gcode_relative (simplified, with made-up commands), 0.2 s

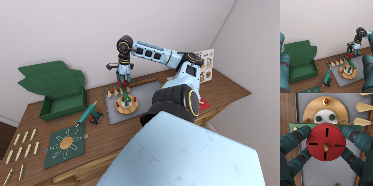R 379 -403 257, 12 14 -98, 78 -62 1, 39, tips 19 -28 131, 19 27 131, -19 28 131, -19 -28 131. L 349 135 685, 47 -88 -7, -88 -47 -1, 112, tips 19 66 131, 19 -66 131, -19 -66 131, -19 66 131. Base. Head -63 49. Camera 88 -70 655, 30 -58 -76, -89 -46 0

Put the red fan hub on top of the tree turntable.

T1 G91 G1 X-0.4 Y-0.3 Z-3.9 A-0.2 B0.5 C0.0 S24.2
T1 M100 (thumb) 0.2 -1.0 0.2
T1 M100 (index) 1.0 1.4 0.2
T1 M100 (middle) 1.0 -0.6 -0.4
T1 M100 (ring) 1.0 0.8 -0.5
